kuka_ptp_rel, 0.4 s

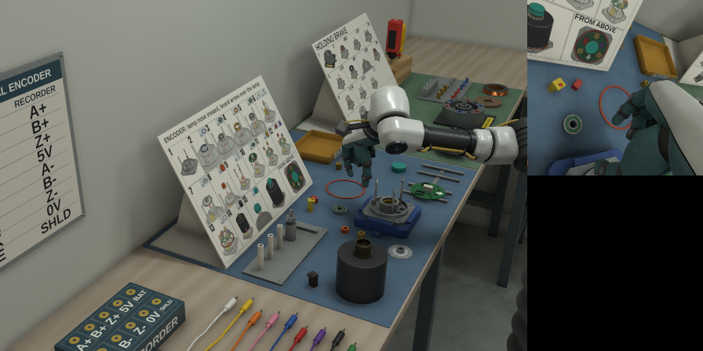R joints -1 36 107 3 -96 69, 376 -483 100, -9 2 -100, 40 -92 -5, 28, tips 15 17 124, 15 76 125, 6 44 74, -10 41 66, -21 39 60. Torso joints 453. Base. Camera 627 846 797, -3 -89 -46, -100 3 0

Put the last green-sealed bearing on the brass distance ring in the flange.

PTP_REL {A1 3.30, A2 -4.76, A3 -8.70, A4 -5.94, A5 7.51, A6 1.05}
GRIP(27.7)
